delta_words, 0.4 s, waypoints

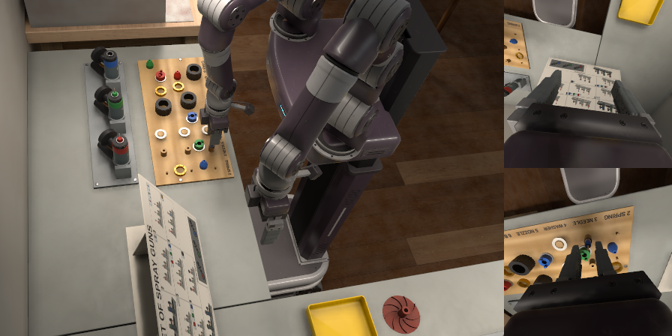R 72 1244 942, 0 100 0, 23 0 -97, 28. L 165 958 526, 0 100 0, 23 0 -97, 94. Base. Camera 1315, 12 82 56, 99 -15 0

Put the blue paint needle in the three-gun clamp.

R left 2 down 28 tipaway 0 L right 0 B500500500
